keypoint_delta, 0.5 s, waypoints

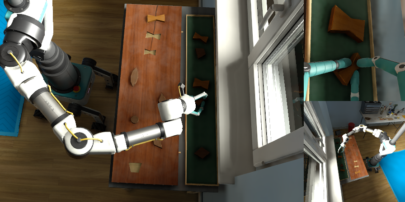R 237 1351 442, 57 73 38, 78 -34 -52, 13, tips 0 -13 199, 10 6 198, -12 8 200. Base. Camera 1377, 0 95 31, 100 0 0

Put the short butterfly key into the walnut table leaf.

R493485496509496493489505506t500505500i497499500m505495498 B500500500
